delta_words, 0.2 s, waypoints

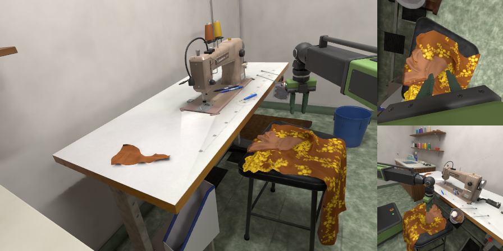R 426 481 924, 0 100 0, 99 0 -12, 36. Camera 1175, -6 47 88, 99 14 0

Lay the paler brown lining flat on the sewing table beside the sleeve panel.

R down 28 tipaway 0
